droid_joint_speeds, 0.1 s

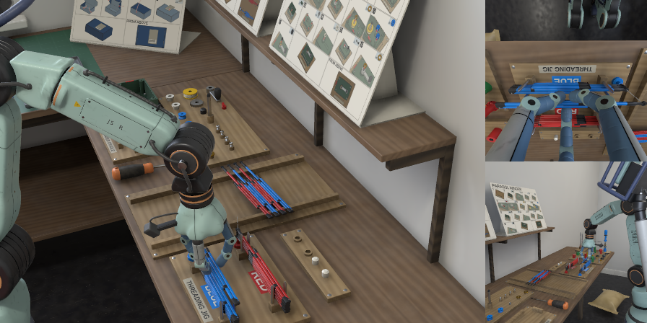R joints 29 -9 114 10 59 -93, 354 -156 86, 6 0 -100, 49 87 3, 15, tips 0 -10 147, 11 7 145, -20 12 148. Torso joints 25. Base. Camera 73 -1149 952, 29 80 -53, 93 -36 -4

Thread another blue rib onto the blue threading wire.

[0.00, 0.01, 0.03, 0.00, -0.04, 0.00, 1.00, 0.000, 0.000, 0.000, 0.000, 0.000, 0.000, 0.000, 0.000, 0.000, 0.000, 0.000, 0.000, 0.00]
